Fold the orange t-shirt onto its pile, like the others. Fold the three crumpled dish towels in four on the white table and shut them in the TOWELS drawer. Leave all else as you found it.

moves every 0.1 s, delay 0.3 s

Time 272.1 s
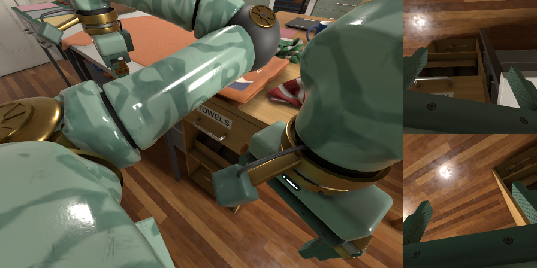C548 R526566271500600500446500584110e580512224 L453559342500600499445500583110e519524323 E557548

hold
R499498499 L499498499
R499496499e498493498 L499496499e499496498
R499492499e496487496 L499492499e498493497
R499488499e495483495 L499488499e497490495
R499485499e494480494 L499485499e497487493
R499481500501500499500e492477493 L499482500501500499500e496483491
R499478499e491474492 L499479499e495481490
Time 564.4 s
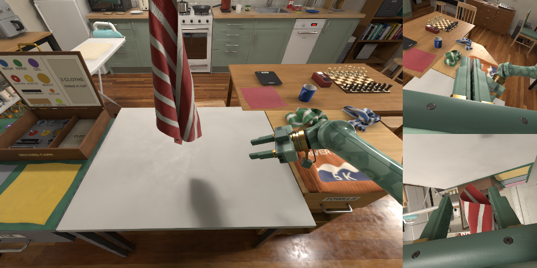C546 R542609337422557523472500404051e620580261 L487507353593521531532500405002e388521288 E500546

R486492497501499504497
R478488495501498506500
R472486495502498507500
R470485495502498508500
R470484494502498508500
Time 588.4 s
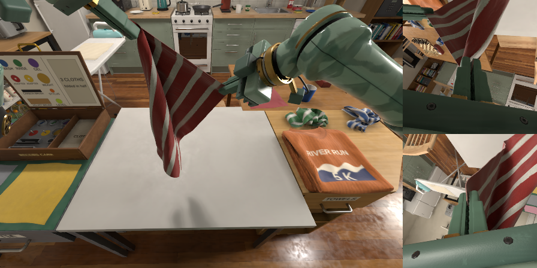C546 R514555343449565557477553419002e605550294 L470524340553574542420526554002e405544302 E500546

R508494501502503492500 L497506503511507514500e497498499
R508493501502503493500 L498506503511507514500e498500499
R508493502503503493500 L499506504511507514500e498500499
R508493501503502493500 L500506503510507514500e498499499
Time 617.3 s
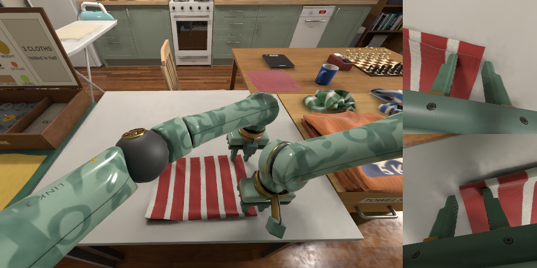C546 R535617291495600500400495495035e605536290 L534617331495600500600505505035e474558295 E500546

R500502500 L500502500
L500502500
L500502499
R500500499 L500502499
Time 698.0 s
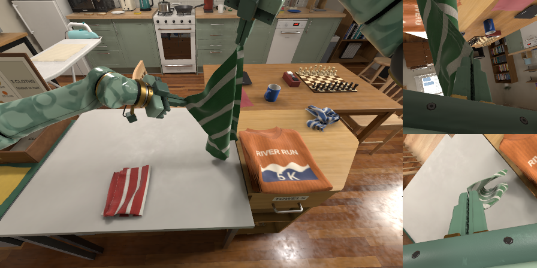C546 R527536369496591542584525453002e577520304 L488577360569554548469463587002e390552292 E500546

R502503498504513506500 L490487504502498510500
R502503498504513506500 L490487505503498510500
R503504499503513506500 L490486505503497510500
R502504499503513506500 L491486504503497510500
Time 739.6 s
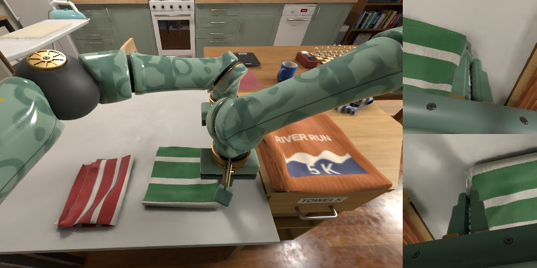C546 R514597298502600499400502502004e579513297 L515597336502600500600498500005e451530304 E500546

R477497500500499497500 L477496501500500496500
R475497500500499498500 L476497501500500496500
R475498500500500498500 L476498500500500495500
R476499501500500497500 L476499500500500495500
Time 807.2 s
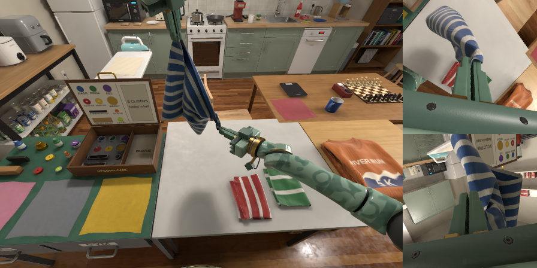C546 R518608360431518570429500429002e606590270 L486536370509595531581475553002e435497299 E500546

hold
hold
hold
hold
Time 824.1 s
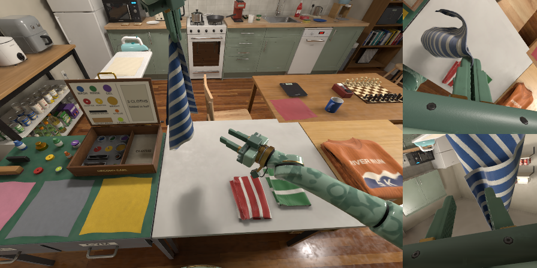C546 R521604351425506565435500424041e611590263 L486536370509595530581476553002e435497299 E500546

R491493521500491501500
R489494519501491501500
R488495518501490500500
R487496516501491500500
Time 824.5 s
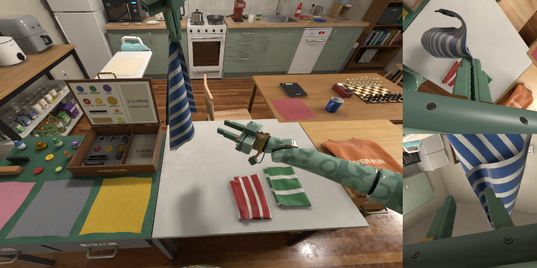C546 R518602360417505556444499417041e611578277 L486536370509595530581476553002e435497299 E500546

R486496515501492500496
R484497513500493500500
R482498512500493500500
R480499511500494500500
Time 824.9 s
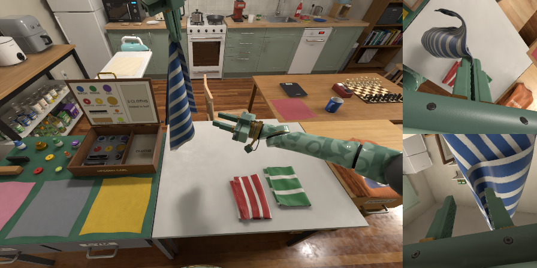C546 R513600367410504544456500410041e604570289 L486536370509595530581476553002e435497299 E500546

R478499510500494500497
R481498507501496500500
R487499504501497500500
R494500501
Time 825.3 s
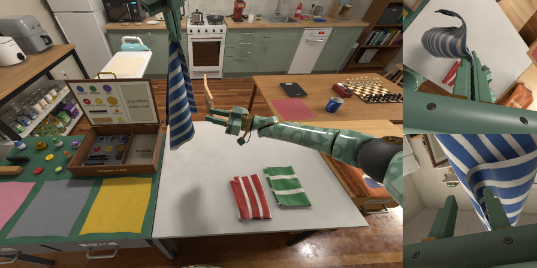C546 R506600373406503535465500406034e593567297 L486536370509595530581476553002e435497299 E500546

hold
L500499499
hold
R500499500
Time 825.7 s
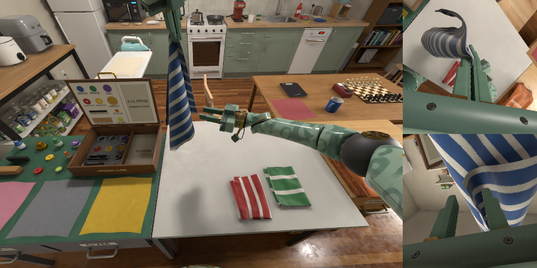C546 R501600375405503531469501405034e586567301 L486536370509595530581476553002e435497299 E500546

R498500501
R495500502
R492501503
R491501504500500500497
R490501504
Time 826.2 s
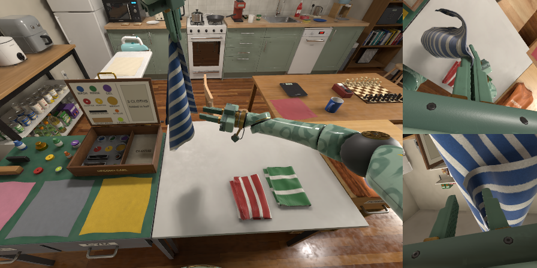C546 R501599375405503532468501405034e585567301 L486536370509595530581476553002e435497299 E500546

R490501504
R490501504
R490501504
R492501503
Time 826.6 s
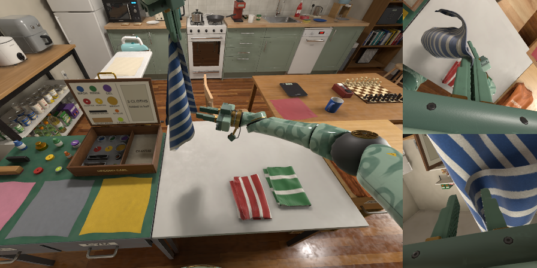C546 R497600377405503531469501405031e581568302 L486536370509595530581476553002e435497299 E500546

R494501502
hold
hold
hold
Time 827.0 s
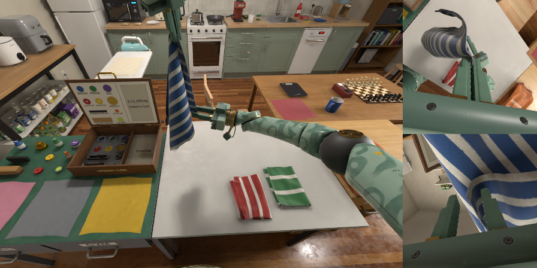C546 R493601379405503531469501405031e576568303 L486536370509595530581476553002e435497299 E500546

hold
R500499500500500501492
hold
R500500499500500500500
R500500499
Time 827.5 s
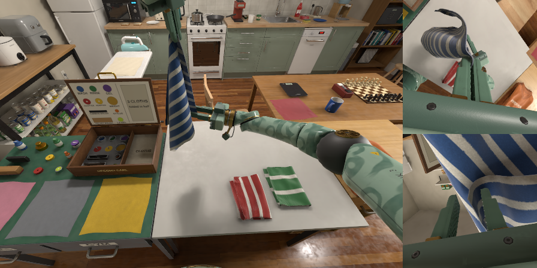C546 R493601379405503532468501405031e574568303 L486536370509595530581476553002e435497299 E500546

hold
hold
R500499500500500500493
hold
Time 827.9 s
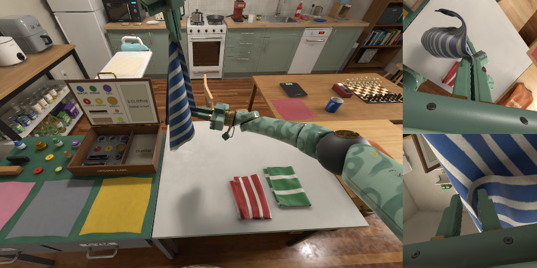C546 R493601379405503532468500405023e574569303 L486536370509595530581476553002e435497299 E500546

hold
hold
R500500499500500500484
hold
hold
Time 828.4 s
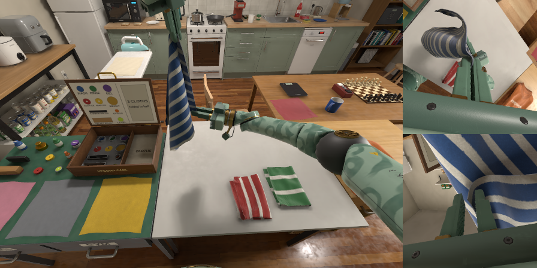C546 R493601379405503532468500405016e574569303 L486536370509595530581476553002e435497299 E500546

hold
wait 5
Re501508496
Re501515493
Re500517492
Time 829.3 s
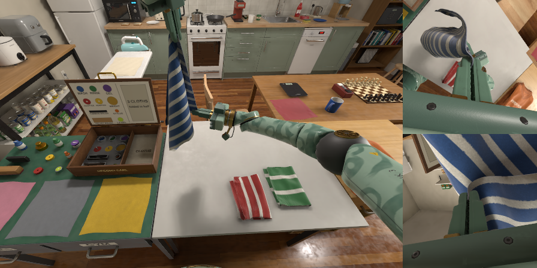C546 R493601379405503532468500405002e574569303 L486536370509595530581476553002e435497299 E500546

Re498516492
R500500499e497516492
Re496515492
R500500499499500500500e494515493
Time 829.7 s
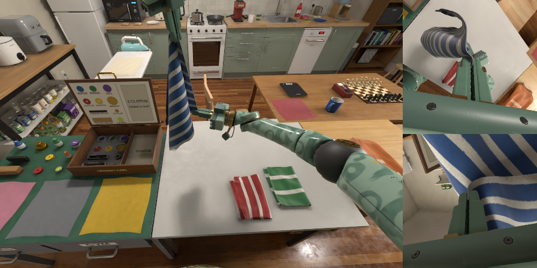C546 R492601379405503531469500405002e574573301 L486536370509595530581476553002e435497299 E500546

Re492514492
Re491514492
R500501499e490513493
R503500499501500498500e496510494 L499500500501498499500
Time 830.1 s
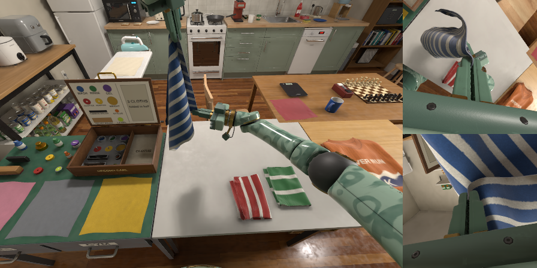C546 R493601379405503531468500405002e573580298 L486536370509595530581476553002e435497299 E500546

R509497499501501495500 L497500500501496498500
R516494498502502492500 L495501500501494496500
R522491498504502488500 L494502500502492494500
R525489498504502486500 L492502500503491492500
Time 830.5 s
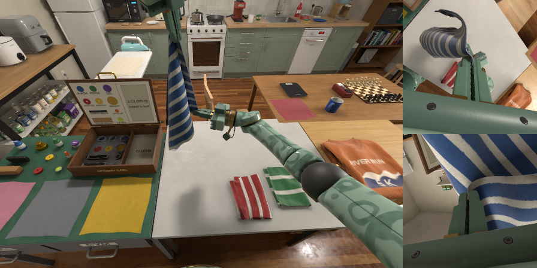C546 R494601379405504532468501405002e570585295 L486536370509595531580475554002e435497299 E500546

R524488498504503486500 L492503500503491492500
R522489498504503487500 L492503501502491492500
R521488498504503486500e526483499 L492504501502491492500
R520488498504503486500e524480500 L492504501502490492500
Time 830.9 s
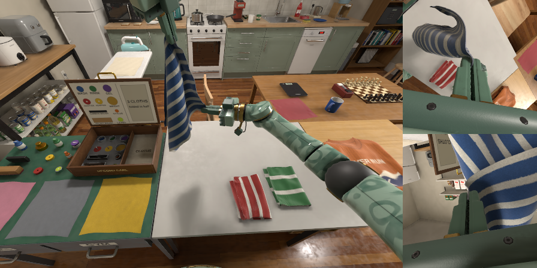C546 R503597379409519536466511407002e582582294 L483537371514593535571466562002e428496298 E500546

R517487498504503486500e522476502 L492504500503490493500
R515487499503502486500 L492504500502491493500
R515486499503503486500 L492504501502492492500
R514486499504503486500 L492505502501493492500
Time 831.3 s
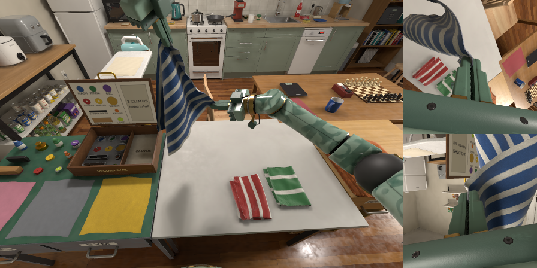C546 R511593378416534542464523409002e594575293 L480539372519590540557457570002e421497296 E500546

R513486499504503486500 L492505501501493492500
R512486499503503486500 L493505500501493492500
R512485498503503486500 L492505501501493493500
R511484498504503485500 L492506501501492493500
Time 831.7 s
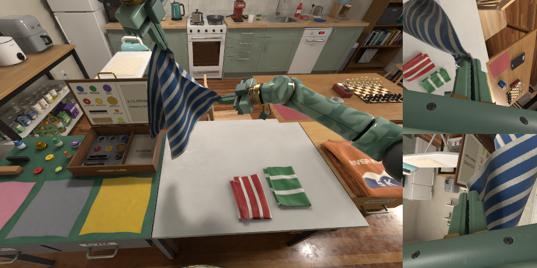C546 R518587377426548547467535412002e601564294 L477541372524587544544450575002e414497294 E500546

R510485499504503485500 L493506501501492492500
R508485499504502486500 L493506500501493492500
R506484499503503486500 L493506500501493492500
R505483499504503486500 L493506501501493492500
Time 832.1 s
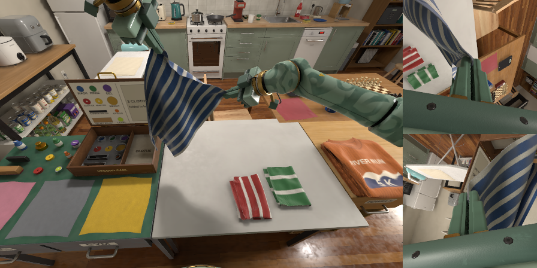C546 R523581377440560553471546416002e604553295 L473544373527583548529445578002e409499293 E500546

R503483499504503486500 L493507501501493492500
R502484499504503486500 L493507500501494492500
R501483499503503486500 L493506500501494493500
R501483499504503486500 L492507500501495493500
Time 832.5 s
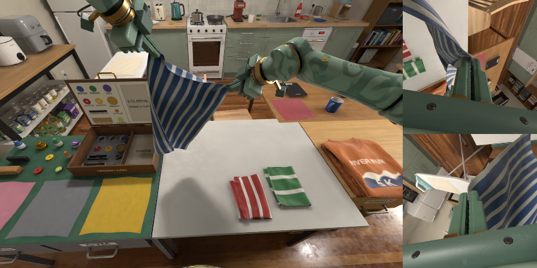C546 R525574377455567559478555420002e604544297 L470546373532579552515442580002e404501291 E500546

R501483499504503486500e487473506 L492507500501495492500
R500483498504503486500e484469505 L493507500501495492500
R500482498503503486500 L493506500501495492500
R501482498503503486500 L493507500501495492500
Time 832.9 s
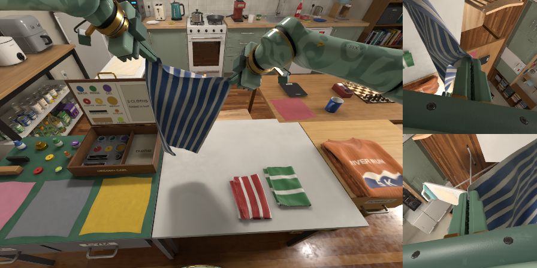C546 R526568377472572564487563423002e600535299 L467550374536575556501440580002e399503290 E500546

R501481499504503486500 L493507500501495492500e491502494
R500483500504503487500 L494507499501496493500e493501495
R500487499503502490500 L496504499501497495500e494503497
R500492499501502494500 L498502499500498497500
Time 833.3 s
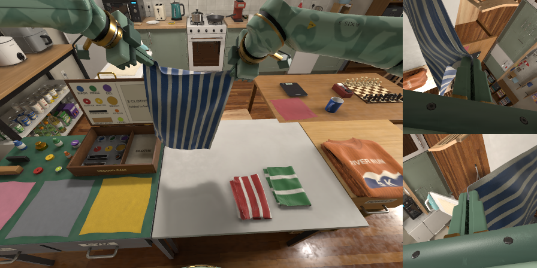C546 R527560377489572568496568427002e594523301 L464552374540570559489439579002e394506288 E500546

L499501499500499499500
hold
hold
hold
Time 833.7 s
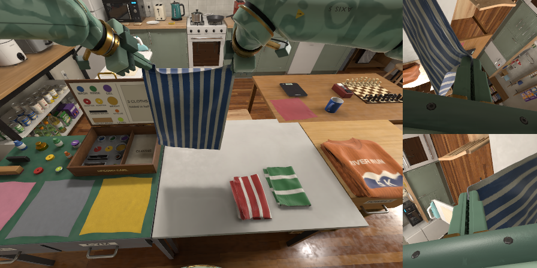C546 R526556377501571570503570429002e588516301 L463555374542567561482440578002e391508286 E500546

L500499500
hold
hold
L500500499
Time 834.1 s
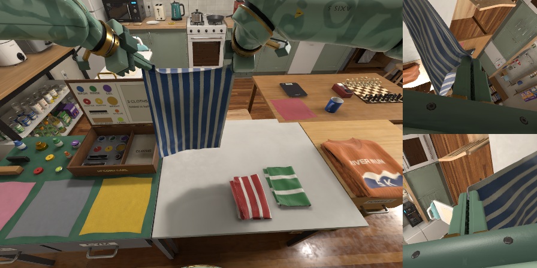C546 R526556377501571570503570429002e588516301 L463555374542567561482440578002e391508286 E500546

R500504499e502510502 L500504499e496513502
R500511500e502522504 L500511500e493529505
R500519501e503532505 L499519501e492540506
R500524501e503536506 L499524501500499500500e492544506
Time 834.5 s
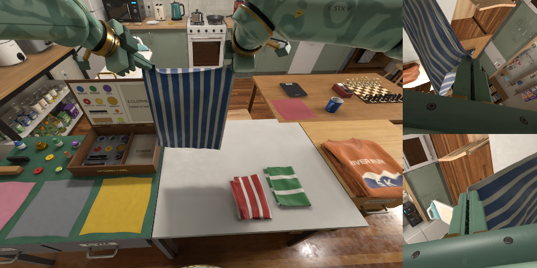C546 R526556377501571570503570429002e588516301 L463555374542567561482440578002e391508286 E500546

R500528500e503537506 L500528500e493545507
R500524499e502531505 L500524499e495538505
R500522499e502529505 L500522499e496534504
R500522499e502529505 L500522500e497534505
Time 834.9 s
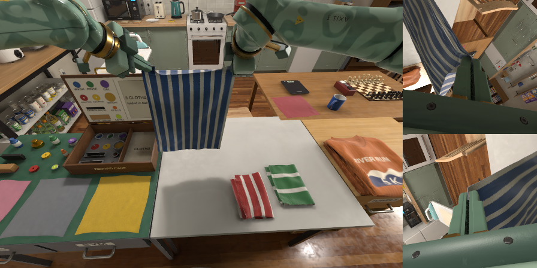C546 R526557375500571570503570429002e589520302 L463556373541567561481440578002e388515287 E500546

R501522500e502529505 L500523500e497534505
R501522500e502529505 L500522500e497534505
R500523499e502530506 L500522499e497536505
R500522499e502531506 L500522499e497537506
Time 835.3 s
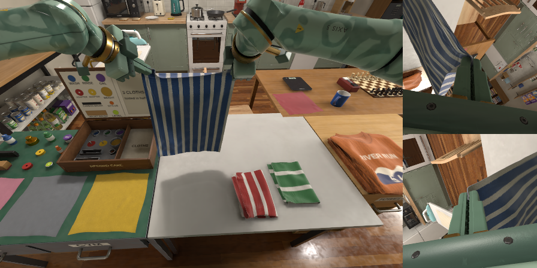C546 R526558373501571570503570429002e590524302 L463557371541567562481440578002e386521287 E500546

R500519499e502529506 L500520499e497535506
R501514499e501525505 L500514499e498531506
Re500516504 L500505498e500521504
Le500511502
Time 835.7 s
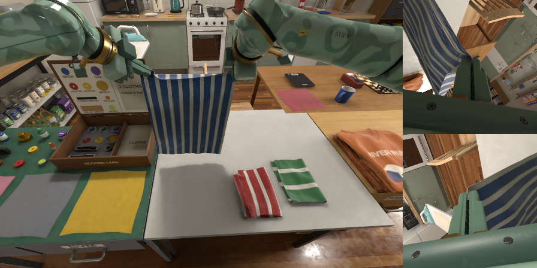C546 R526557370500571570503570429002e591526302 L463556368541567562481440578002e385526287 E500546

hold
R500500499
hold
hold
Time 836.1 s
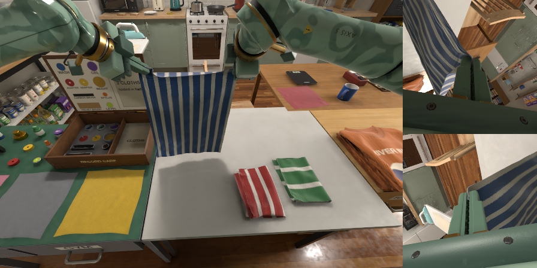C546 R526555369501571571503571429002e591529302 L463554366542567562481440578002e384531287 E500546

hold
hold
hold
hold
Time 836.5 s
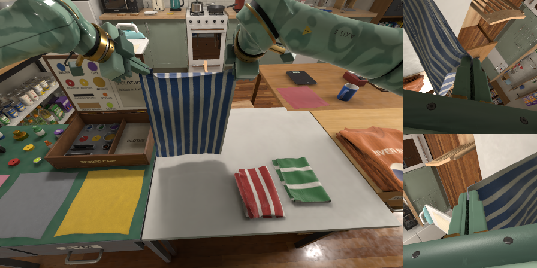C546 R526555369501571571503571429002e591529301 L463554366542567562481440578002e384531287 E500546

hold
hold
hold
hold
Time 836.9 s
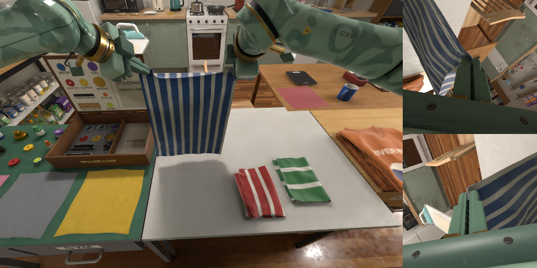C546 R526556369501571571503570429002e591529302 L463554366542567562481440578002e384531287 E500546

hold
hold
hold
hold
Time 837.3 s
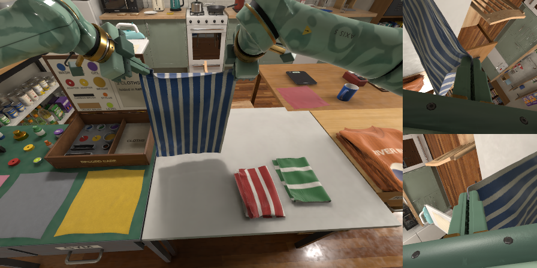C546 R526555369501571571503571429002e591529302 L463554366542567562481440578002e384531287 E500546

hold
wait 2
R502503495499499499500 L502504495499500500500
R505508489498499499500e509493495 L505509490499501499500
R507513484497499499500e512491493 L507514484498502499500
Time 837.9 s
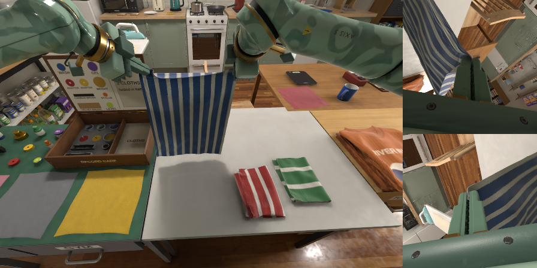C546 R526556369501571571503571429002e591529302 L463554366542567562481440578002e384531287 E500546

R506516480496499500500e512493493 L507518480497502499500
R504518477494499500500e509498495 L504519478496501500500
R502519477493500499500 L502520478495501500500
R501519477494500499500 L502519478494501500500
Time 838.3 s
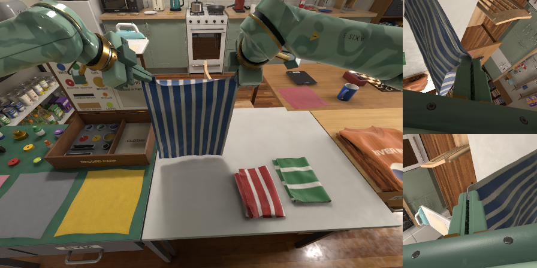C546 R528560364500573568504568427002e594527300 L465559361543568559482442579002e383533286 E500546

R501519476494500500500 L501519477494501500500
R501518476494500500500 L501518476494501500500
R501518475493500500500 L502518475494502500500
R501517475492500500500 L501517475494502500500
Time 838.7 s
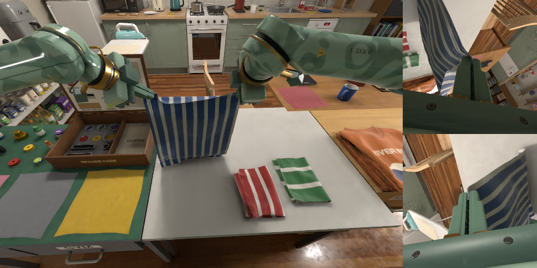C546 R529568354500579562505562422002e597528298 L466567352544572554483448584002e381535284 E500546

R501516475492500500500 L501516475493502500500
R502515475492500500500 L502516474493501500500
R502516474492500500500 L502516474493501501500
R501515474492500500500 L502515474493502501500
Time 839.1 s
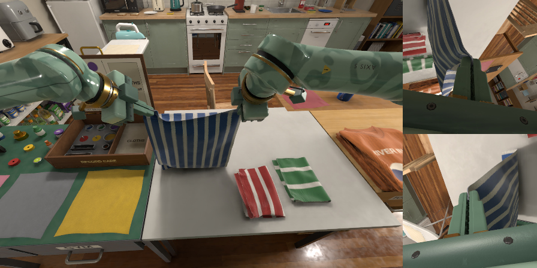C546 R530575344500584554504554416002e599531298 L466575342545576547485455588002e378537281 E500546

R501515474492499499500 L501515474493502500500
R501515474491500499500 L501515474493502500500
R501515474492500500500 L502515474493502500500
R501515474492500500500 L502516474492502500500
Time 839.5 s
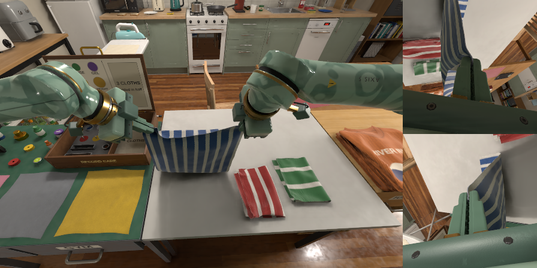C546 R530582333500590544504544410002e601533297 L467581331545581538488464592002e376539278 E500546

R502516474491500500500 L502516474492502500500
R502516474491500500500 L502516474492502500500
R501516474491500500500 L501516474492502500500
R501516474491500500500e503507499 L501516474492502500500
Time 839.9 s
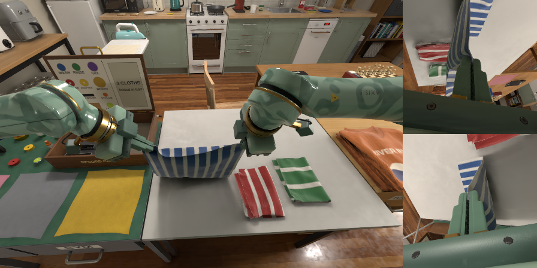C546 R530589322500594533505533406002e602537297 L467588320546584528490473596002e375541276 E500546

R501516474490500500500 L501516474492502500500
R501516475491500500500 L502516475492502500500
R502517475491500500500 L502517475492502500500e500503499
R502517475491500500500e503518497 L502517475492502500500
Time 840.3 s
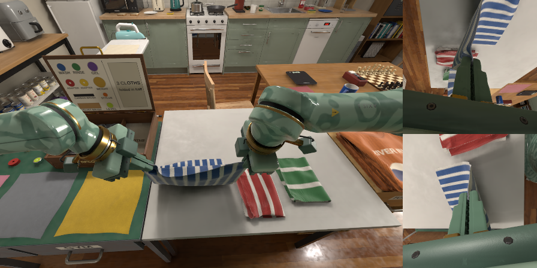C546 R531595312500598521504521402002e603540296 L467595309547587517493484598002e374543274 E500546

R501517476490500500500e502520497 L501516475492502500500
R501517476490500500500 L501517475492502500500
R501517476491500500500 L501518477493502500500
R501513481493500500500 L501514481494502500500
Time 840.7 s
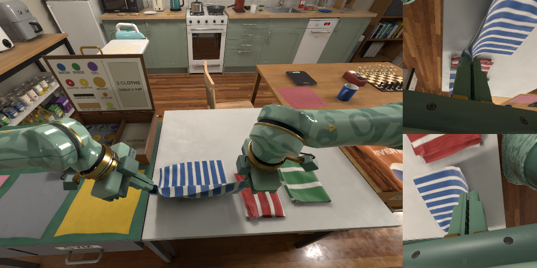C546 R531602301500600508504508400002e603546295 L468602299547588506496495600002e373545273 E500546

R501509487495500500500 L501509486495501500500
R500505493 L500504493
hold
L500500500500501501500
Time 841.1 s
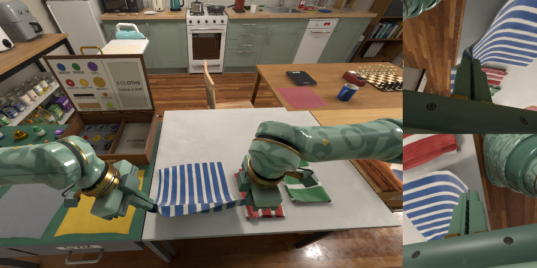C546 R532609292500600496504496400002e604553294 L468608290547588497498505600002e373548273 E500546

hold
L500500500500500500500
hold
hold
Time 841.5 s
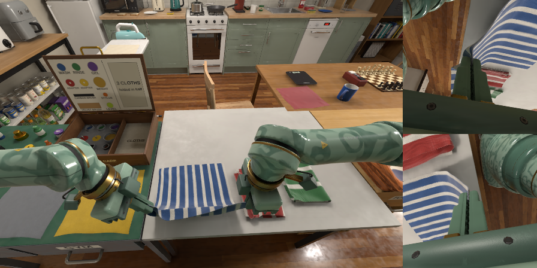C546 R532610291500600495504495400002e604554294 L468609289547588495499506600002e373549273 E500546

hold
hold
R500500504499500500500 L500500503498498501500
R499501508498500500500 L499501507497496502500
